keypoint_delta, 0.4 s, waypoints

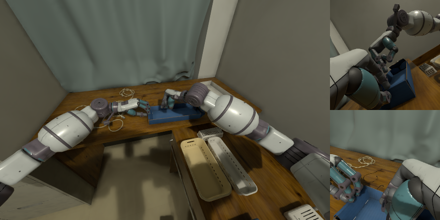R -11 426 543, -47 88 8, -28 -23 93, 0, tips 30 54 100, 26 59 154, 8 55 93. L -119 461 519, 65 73 21, -70 68 -22, 6, tips 22 -48 152, 29 -72 154, 6 -76 154. Base. Head -9 40. Camera 611, 0 64 77, 100 0 0

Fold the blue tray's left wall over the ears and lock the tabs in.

R482537492479489495480489495t500501500i500501500m500500501 L502506501502499501496505499t500500500i500500500m500500500 B500500500 E501499
